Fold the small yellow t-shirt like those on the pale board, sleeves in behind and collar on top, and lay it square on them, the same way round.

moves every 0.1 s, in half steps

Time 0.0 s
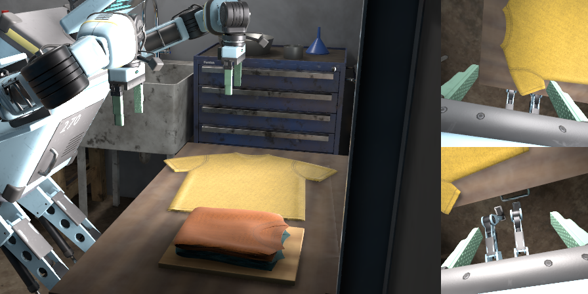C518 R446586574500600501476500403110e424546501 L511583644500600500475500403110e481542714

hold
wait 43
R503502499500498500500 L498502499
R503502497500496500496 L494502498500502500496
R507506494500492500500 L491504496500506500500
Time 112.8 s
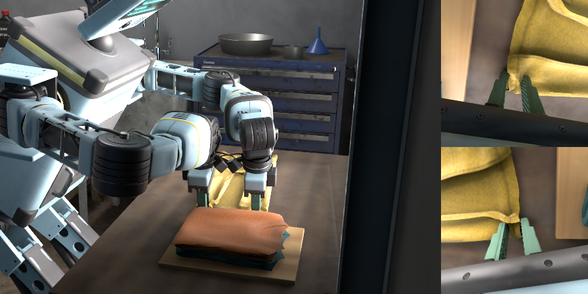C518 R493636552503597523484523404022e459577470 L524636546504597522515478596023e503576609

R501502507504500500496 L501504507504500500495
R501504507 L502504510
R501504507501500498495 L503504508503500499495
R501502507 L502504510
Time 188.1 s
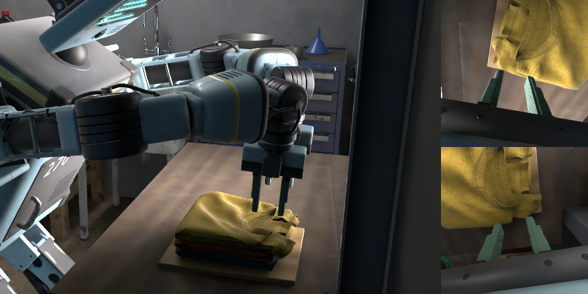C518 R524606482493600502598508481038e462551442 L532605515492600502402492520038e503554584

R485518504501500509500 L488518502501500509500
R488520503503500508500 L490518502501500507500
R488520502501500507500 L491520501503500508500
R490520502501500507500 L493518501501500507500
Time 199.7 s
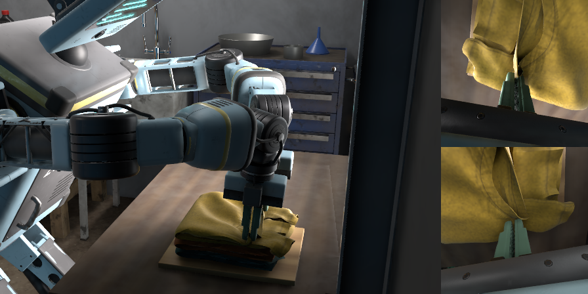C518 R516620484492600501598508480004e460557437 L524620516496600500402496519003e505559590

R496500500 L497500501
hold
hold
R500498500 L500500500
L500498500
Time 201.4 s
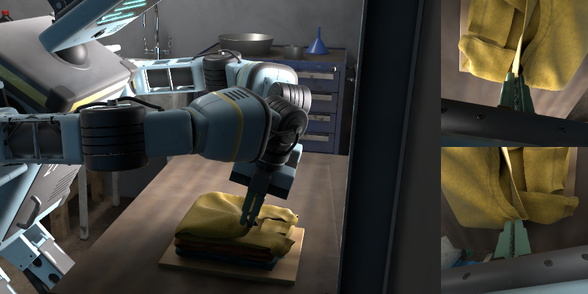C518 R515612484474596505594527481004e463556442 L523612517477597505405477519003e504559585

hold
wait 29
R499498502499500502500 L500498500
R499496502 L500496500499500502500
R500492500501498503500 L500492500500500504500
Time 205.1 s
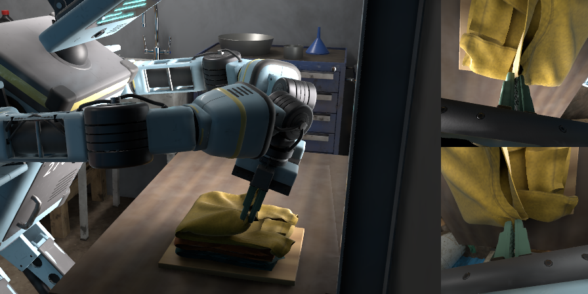C518 R515609485470595505593531482004e464555444 L523609517473596505406472519003e503559583

R504488500501500503500 L504490500502500505500
R505492498501500503500 L506492501502500505500
R507494499501500503500 L506494501
R510496498501500503500 L508496501501500503500
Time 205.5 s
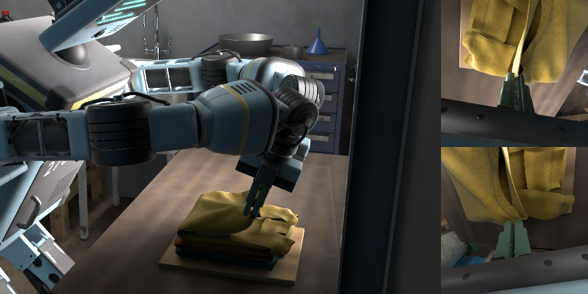C518 R516607484468595506593533482004e465555446 L525607517469595506407469519003e503559581

R512496498 L511496500501500503500
R512498498499500502500 L512498498500500504500
R512498497 L511498500
R512500497 L511498500
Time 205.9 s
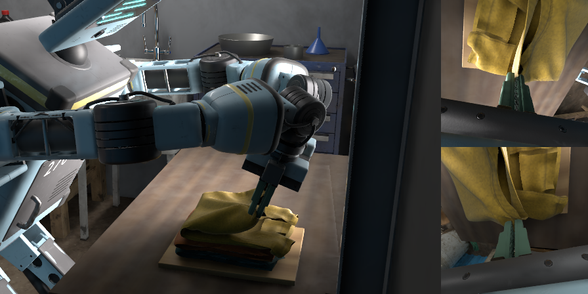C518 R519607484467594506592534482004e466555449 L527607517467594506408466519003e502559578

R512500498 L513500499
R512500498 L513502499
R512502498 L511504500
R512506498 L509504499
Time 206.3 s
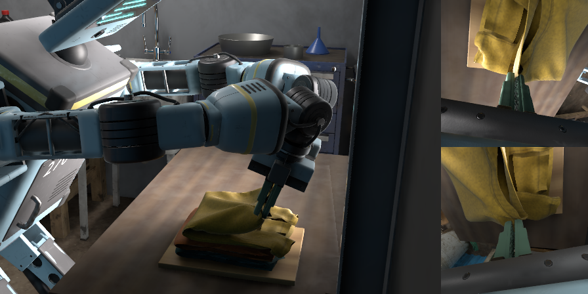C518 R521607483467594506592534482004e468556452 L530607517467594506408466519003e501560575

R510506498 L511506500
R508506497 L509506499
R507506499 L506506501
R505504498 L504504500
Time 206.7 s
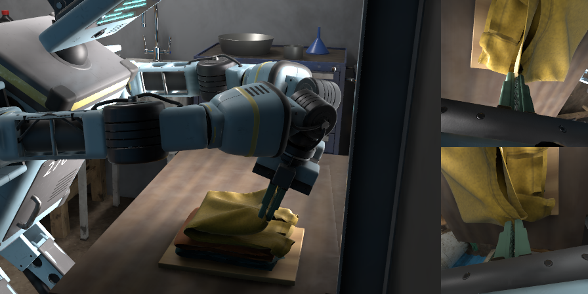C518 R523608483467594506592534482004e469557454 L531608517467594506408466519003e500560573

R503502499
L501502498
hold
hold
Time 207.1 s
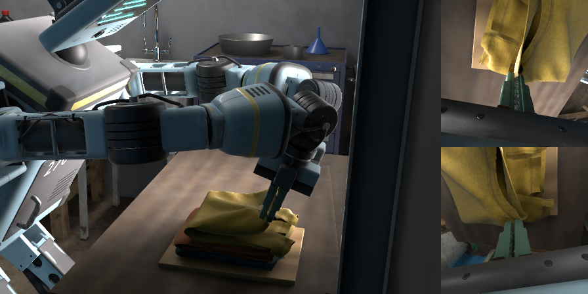C518 R524609483467594506592534482004e469557455 L532609517467594506408466519003e500561572

hold
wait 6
R503502499 L504502502502500501500
R505504498502500501500 L506504502
R508508497 L506508501
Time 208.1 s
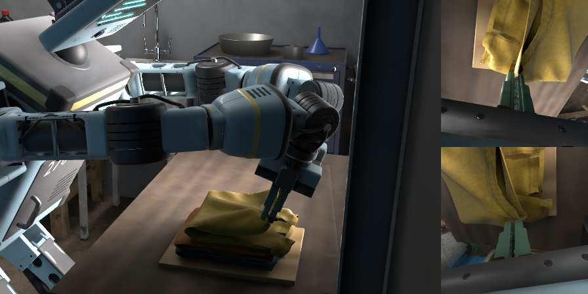C518 R524609483466594507592534482004e469558455 L533609517466594507408466518003e500561571

R510512498500500500500 L509510499
R509514499 L508512497501500498500
R507514499499500497500 L507514499
R506514496 L506516501499500497500
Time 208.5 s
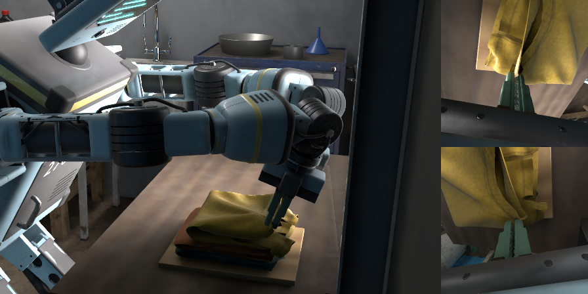C518 R526612482467594507593533482004e470560457 L534612517467594507408467518003e499563569

R505516498499500497500 L504516500499500497500
R504518500 L504516500499500497500
R503518499499500497500e499498497 L504516500499500497500
R503518499500500496500e498500495 L504518500499500497500e503500508
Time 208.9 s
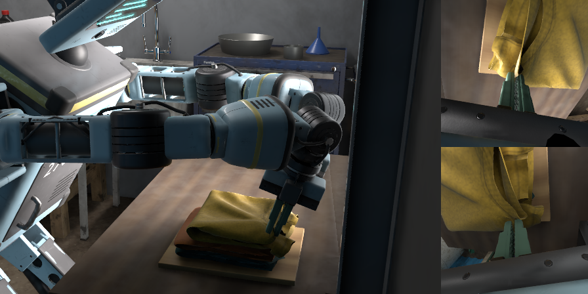C518 R527616482469595506593531482004e470561457 L535616517469595506407469519003e499565570

R503516499 L502516501500500496500
R503512499 L500510500
R500508500499500497500 L500508500
R500504500
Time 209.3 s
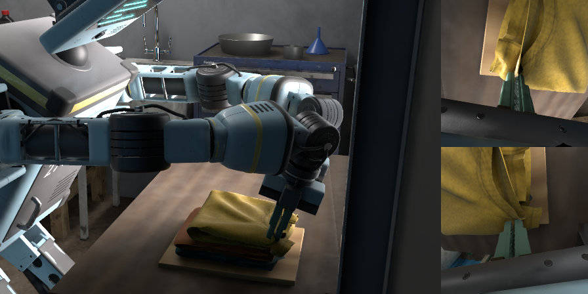C518 R527619482471596506594530482004e470562456 L535618517471595506406470518003e500564571

L500502500
hold
hold
R499502502500500500512 L500502496499500497513
R501502503499500497516 L499502493499500497517
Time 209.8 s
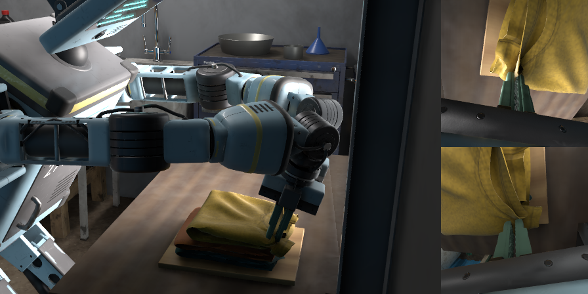C518 R527619482471596506594529482013e470562455 L535618517472596506406471519003e500565572

L500500496499500497500
R502500501499500497508 L501500498499500497511
R504502500 L504502500500500496500
R508502497500500496504 L510502498500500496504
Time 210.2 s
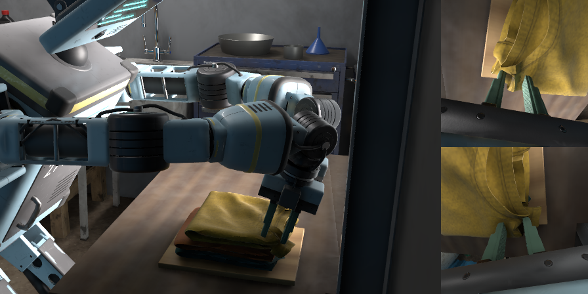C518 R528619482473596505594527481028e470562455 L536619516474596505405473519028e500564572

R510504498500500496500 L512502497500500496500
R512502497500500496500 L512502497500500496500
R514502497498500495500 L512502497498500495500
R514502497499500493500 L514502497498500495500
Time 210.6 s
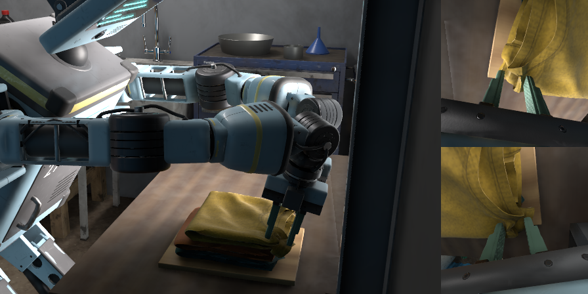C518 R531619482477597504595524481032e470562456 L538619515477597504405477519032e500564571

R517502496499500493500 L516502498499500493500
R518502494499500493500 L517502496499500493500
R518502494499500493500 L518502494499500493500
R518500494499500491500 L518502494499500491500
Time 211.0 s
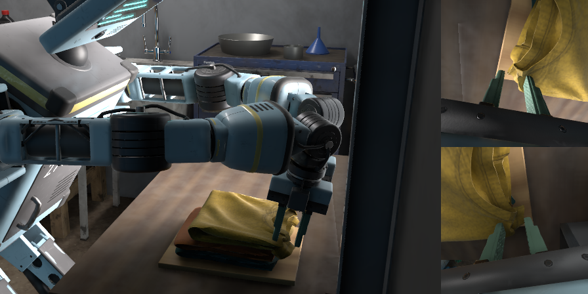C518 R534620481482598504596518481032e470562457 L542619515482598503403482519032e499565569

R517500496498500490500 L518500494498500490500
R518500494498500490500 L519498495498500490500
R517498496498500490500 L517498496498500490500
R517494496498500490500 L515494496498500490500
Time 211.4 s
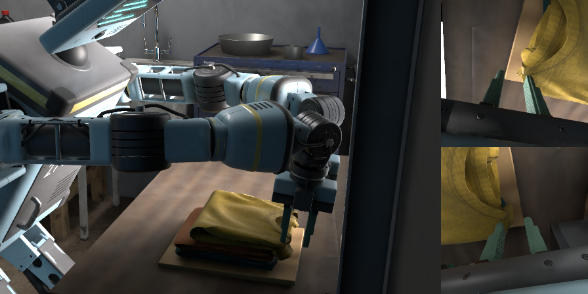C518 R538620480489599502597511481032e470562456 L546619513489599502402489519032e499564569

R514486497499500491500 L514486497499500491500
R510480498499500491503 L511480496499500491503
R505472498498500490500 L505474498497500492500
R500468500497500492500 L500468500497500492500
